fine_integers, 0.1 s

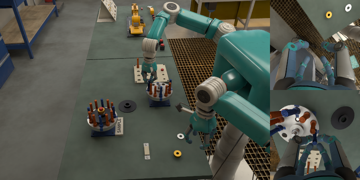R 468 -230 145, 1 -1 -100, 69 -73 1, 17, tips 0 -15 123, 15 0 123, 0 15 123, -15 0 123. L 421 295 259, 1 0 -100, 0 -100 0, 45, tips 0 29 123, 29 0 123, 0 -29 123, -29 0 123. Base. Camera 722 765 890, -14 -77 -62, -98 19 -2
46808,-23026,14484,29101,11589,56,1713,0,-1517,12341,1501,0,12304,0,1537,12307,-1519,0,12290,42085,29546,25869,31379,-16,142,4476,0,2894,12321,2922,0,12304,0,-2922,12304,-2921,0,12304,0,0,0

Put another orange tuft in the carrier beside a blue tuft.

46448,-23967,18640,29102,11581,35,1993,0,-1717,12341,1701,0,12304,0,1737,12307,-1719,0,12290,42038,29538,25900,31379,-14,153,4499,0,2965,12367,2942,0,12362,0,-2941,12362,-2941,0,12362,-3,-1,0
